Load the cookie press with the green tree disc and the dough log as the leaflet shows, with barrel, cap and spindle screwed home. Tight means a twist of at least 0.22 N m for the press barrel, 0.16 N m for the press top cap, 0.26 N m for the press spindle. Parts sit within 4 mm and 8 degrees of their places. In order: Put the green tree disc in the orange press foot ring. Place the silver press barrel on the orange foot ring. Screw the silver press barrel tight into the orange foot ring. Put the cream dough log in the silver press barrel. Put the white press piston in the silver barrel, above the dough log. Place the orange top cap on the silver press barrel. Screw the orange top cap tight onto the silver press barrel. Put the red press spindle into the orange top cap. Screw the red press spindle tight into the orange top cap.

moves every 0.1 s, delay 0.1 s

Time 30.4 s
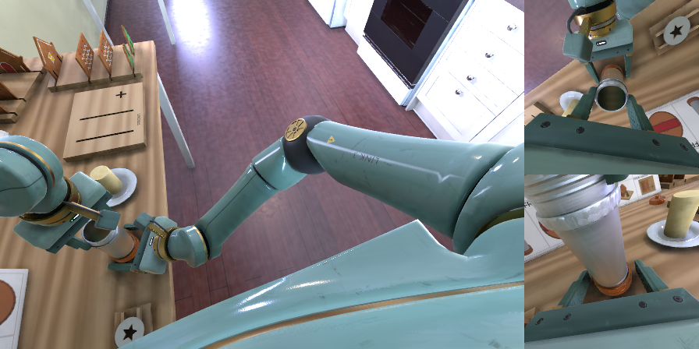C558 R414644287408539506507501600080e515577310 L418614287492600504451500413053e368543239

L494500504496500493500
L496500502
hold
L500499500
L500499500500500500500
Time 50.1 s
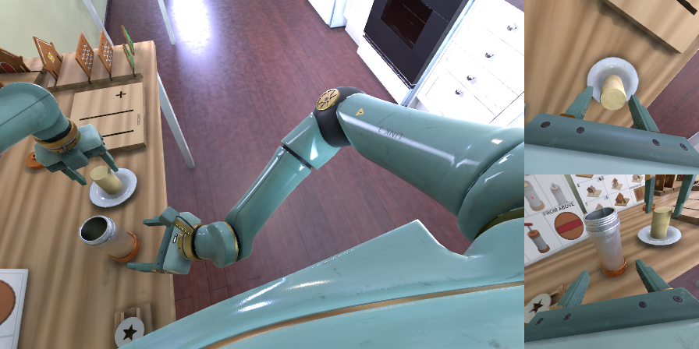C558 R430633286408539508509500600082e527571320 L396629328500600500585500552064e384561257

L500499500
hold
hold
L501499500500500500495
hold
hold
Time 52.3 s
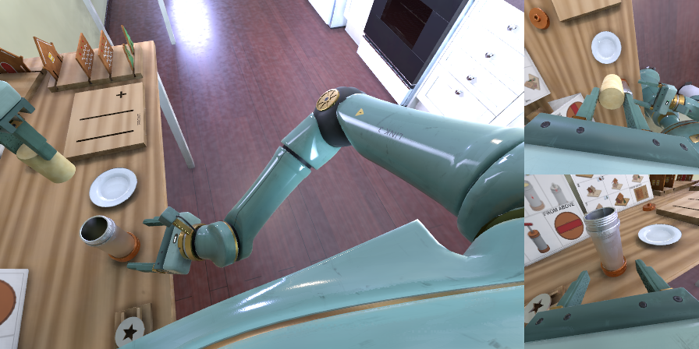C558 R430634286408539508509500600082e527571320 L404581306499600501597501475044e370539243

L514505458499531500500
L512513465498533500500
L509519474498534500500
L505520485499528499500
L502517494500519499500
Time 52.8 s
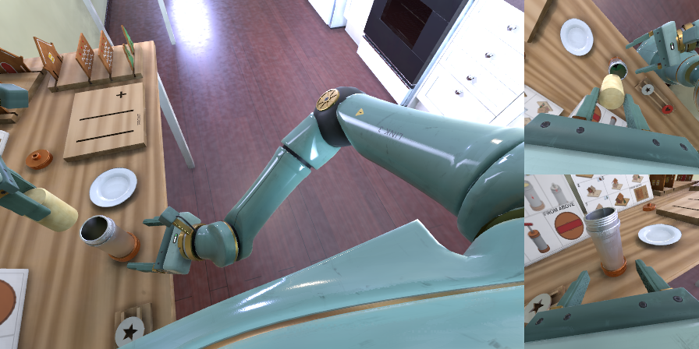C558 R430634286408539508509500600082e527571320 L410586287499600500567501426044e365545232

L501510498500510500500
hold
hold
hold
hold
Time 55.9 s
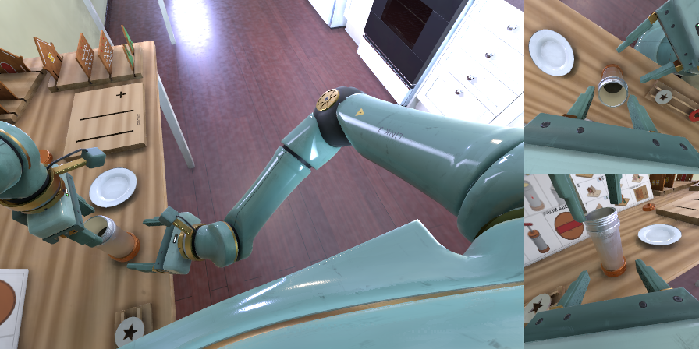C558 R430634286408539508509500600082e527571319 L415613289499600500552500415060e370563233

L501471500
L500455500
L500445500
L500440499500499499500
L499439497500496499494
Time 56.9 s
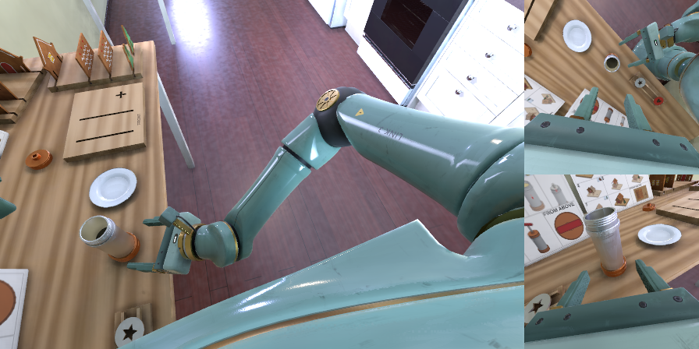C558 R430634286408539508509500600082e526571319 L411570281500600500576500435047e364532229

L481499466500459500493
L481500466500459500500
L481500466499458500500
L479500466499458500500
L478500467499459500500
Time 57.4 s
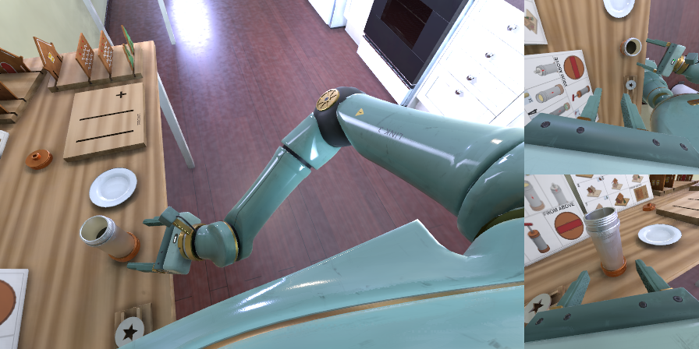C558 R430634286408539508509500600082e527571320 L400569262500600500599500513035e362530199

L476500468499460500500
L473500469499461500500
L469500470499461500500
L467500471499462501500
L464500472499463501500
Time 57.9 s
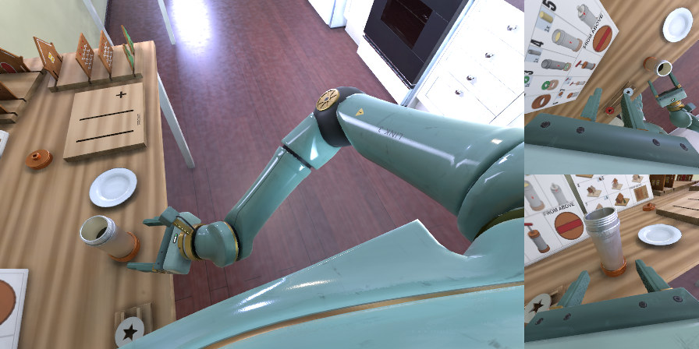C558 R430634286408539508509500600082e527571320 L387569246501600501570499572035e367534179

L461500474499464501500e514508470
L458500475499466500500e515504475
L455500477499467500500e513498480
L454500478499468501500e509498486
L453500479499468502500
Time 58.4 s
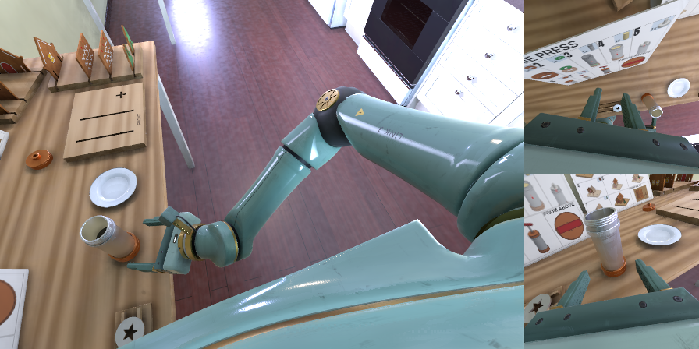C558 R430634286408539508509500600082e527571320 L364569232501600500506500600035e376536163

L453500479499469501500
L452500479499469501500
L452500479500469501500
L453500479500469501500e497501504
L453500479499469501500
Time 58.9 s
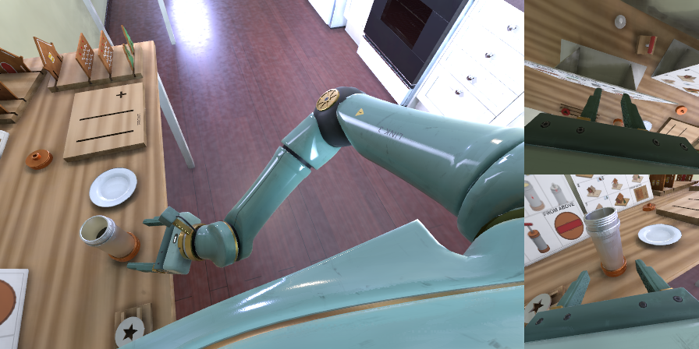C558 R430634286408539508509500600082e527571320 L341569222501600501456500590035e377534162

L452500479499469501500
L453500479499469502500
L453501479499469502500
L454507479499470501500
L458514482499473501500
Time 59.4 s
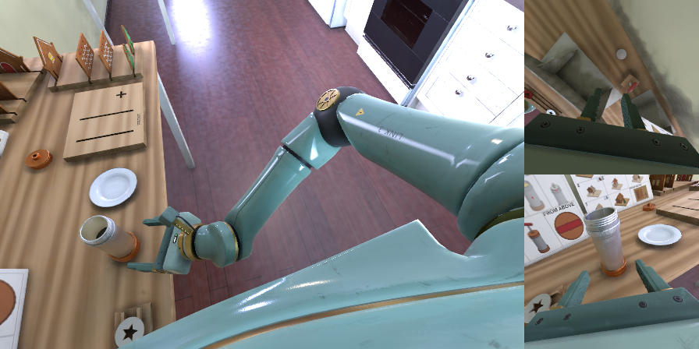C558 R430633286408539508509500600082e527571320 L316569210501600501414501551035e372533169

L472522487499482502500
L487524493499491502500
L496515496
L499505498
hold
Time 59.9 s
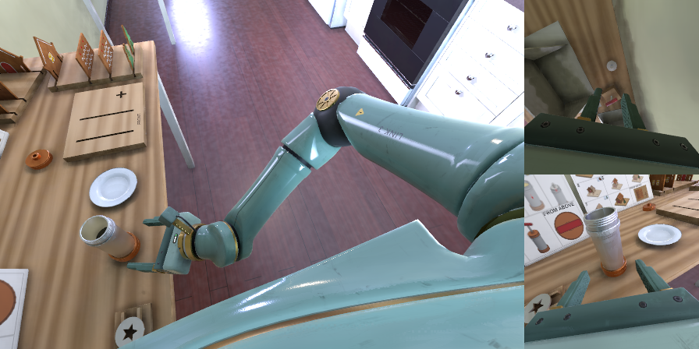C558 R430634286408539508509500600082e527571320 L304579205501600500403501525035e369534175

hold
hold
L500511498
L500525498
L500536498
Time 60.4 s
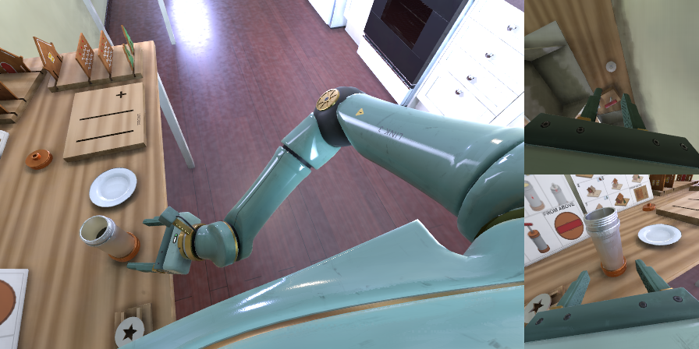C558 R430633286408539508509500600082e527571320 L303582205500600500403500525035e369534174

L500542498e500506498
Re497497501 L500544499
L500544500
L501543500
L501543500
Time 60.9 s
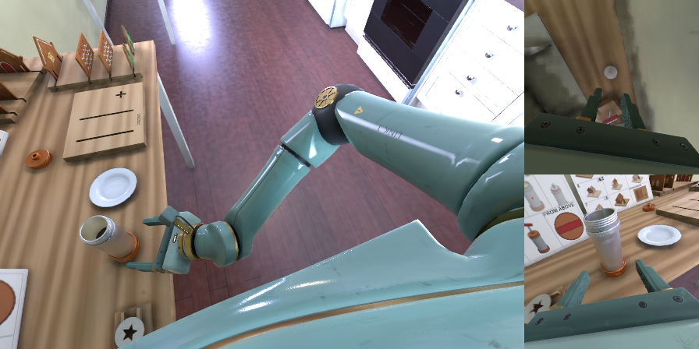C558 R430633286408539508509500600082e526570320 L303606204501600500403501525035e369536175

L500543500
L500542500
L500534499
L500525499500500501500
L500513500
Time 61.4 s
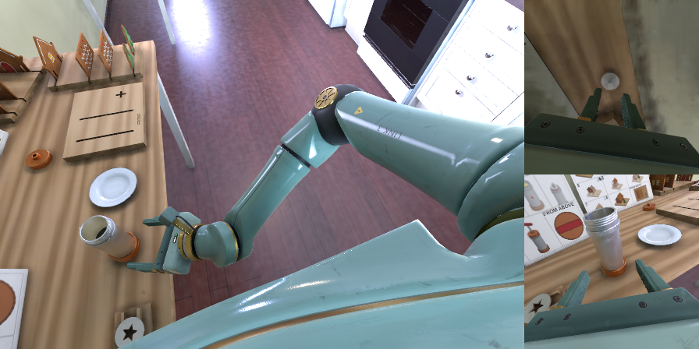C558 R430633286408539508509500600082e526570320 L303628204500600500403500525035e365540185

hold
hold
hold
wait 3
L503512500
L504524500
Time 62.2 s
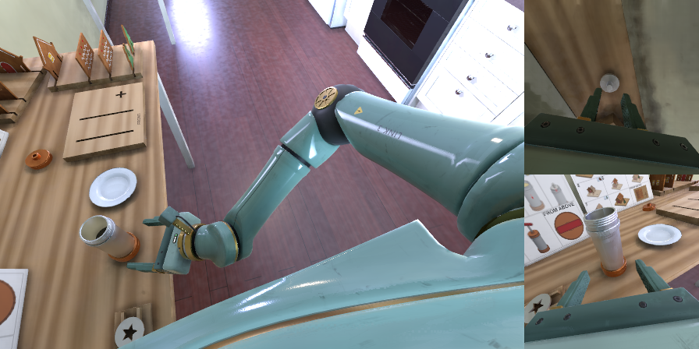C558 R430633286408539508509500600082e526570320 L303629204500600500403500525035e365540185

L502526500
L501521500
L501512500
hold
hold
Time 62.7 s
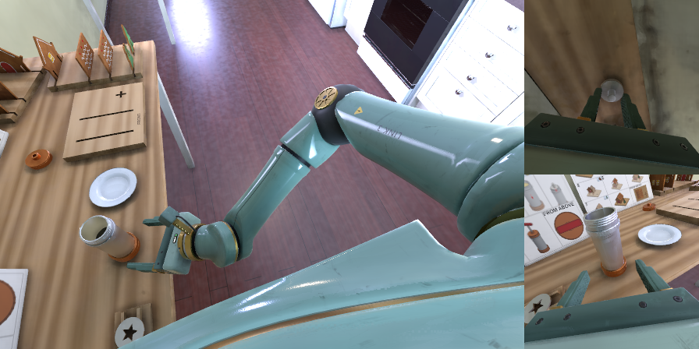C558 R430633286408539508509500600082e526570320 L305641204500600500403500525035e364546191

L500499500500500500474
L500500500
hold
hold
hold
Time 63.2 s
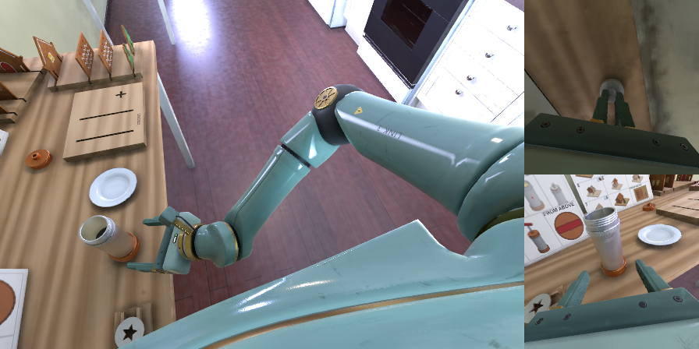C558 R430633286408539508509500600082e526570320 L304641204500600500403500525013e364546192

L501499499500500500496
hold
hold
hold
L500486500
L500471500
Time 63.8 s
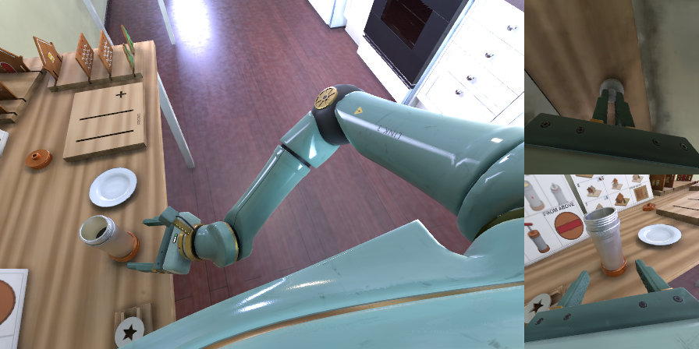C558 R430633286408539508509500600082e526570320 L305641204500600500403500525013e364546191

L501457500
L502448501
L501444501
L500444500
L500444499
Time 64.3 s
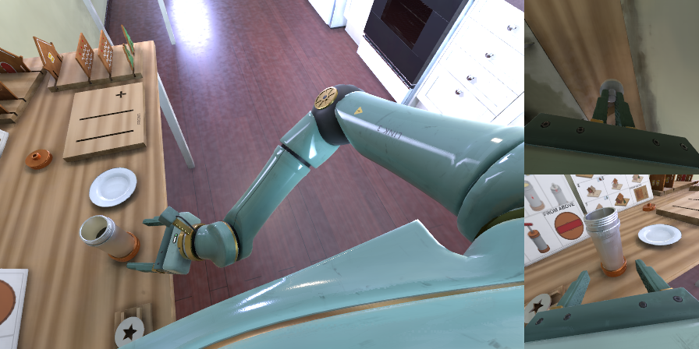C558 R430633286408539508509500600082e526570320 L304614204499600500403499525013e368536176

L501444499e504497488
L501445500e502498495
L500444501500500499500e500499500
L501443501
L502442502
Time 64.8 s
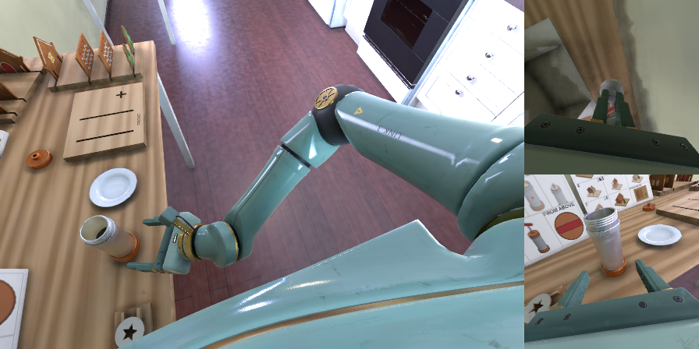C558 R430633286408539508509500600082e526570320 L304587204499600500403499525013e370534172

L509444507
L518451515
L531467525
L542482533
L547493537
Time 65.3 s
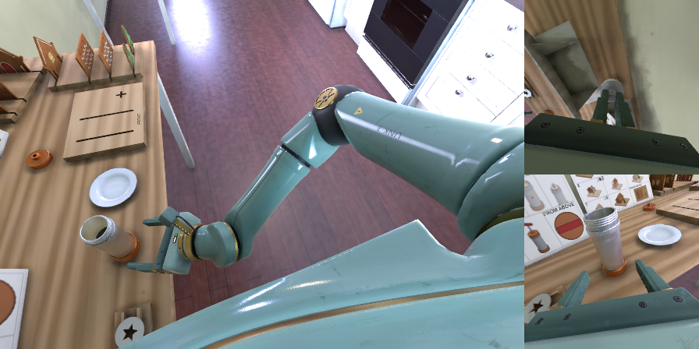C558 R430634286408539508509500600082e526570320 L312560210499600500403499525013e369532174

L549498539500500498500e505491493
L550500539e501492499
L550501539
L549501539
L549501538
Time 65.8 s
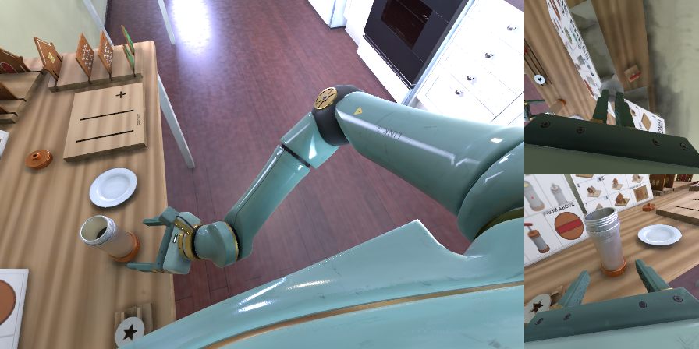C558 R430634286408539508509500600082e526570320 L337559231498600499403499524013e371529171

L550500539
L550500539
L550501538
L549501538
Re500501500 L550501539e489507547
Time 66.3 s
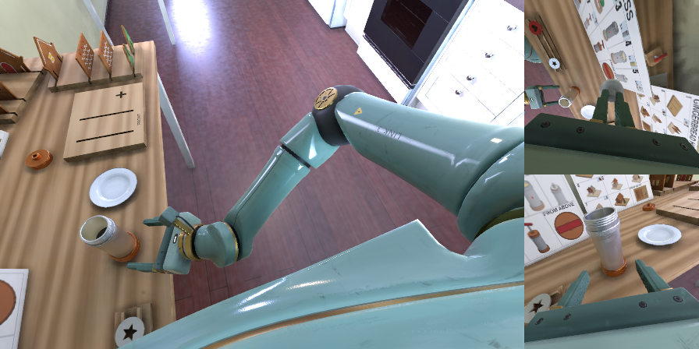C558 R430634286408539508509500600082e526570320 L362559251499600500403499524013e365532184

L550500539e492496547
Re499500500 L550498538e496487547
L550499538e499483548
Re500499500 L549500538e504481549
L549500537
